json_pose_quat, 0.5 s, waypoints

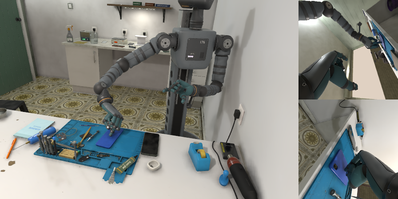R 453 -488 23, 58 -27 -77, 46 89 3, 0, tips 21 44 80, 18 45 124, 6 43 74, -10 40 66, -22 39 60. L 382 -196 170, 85 -53 4, 51 80 -33, 60, tips 15 4 124, 15 -97 125, 6 -43 74, -10 -40 66, -21 -39 60. Camera 1206 -467 558, -88 17 -43, 16 99 5
{"right": {"position": [0.453, -0.488, 0.023], "rotation": [0.333, 0.226, 0.913, -0.068], "gripper": 0.000, "thumb": [0.021, 0.044, 0.080], "index": [0.018, 0.045, 0.124], "middle": [0.006, 0.043, 0.074], "ring": [-0.010, 0.040, 0.066], "little": [-0.022, 0.039, 0.060]}, "left": {"position": [0.382, -0.196, 0.170], "rotation": [0.651, 0.076, 0.688, -0.311], "gripper": 0.060, "thumb": [0.015, 0.004, 0.124], "index": [0.015, -0.097, 0.125], "middle": [0.006, -0.043, 0.074], "ring": [-0.010, -0.040, 0.066], "little": [-0.021, -0.039, 0.060]}}

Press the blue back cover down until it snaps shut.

{"right": {"position": [0.451, -0.491, 0.030], "rotation": [0.322, 0.225, 0.917, -0.070], "index": [0.017, 0.051, 0.125], "little": [-0.022, 0.039, 0.061]}, "left": {"position": [0.385, -0.198, 0.168], "rotation": [0.651, 0.076, 0.689, -0.310], "thumb": [0.015, 0.005, 0.124], "index": [0.014, -0.098, 0.125], "little": [-0.021, -0.039, 0.059]}}
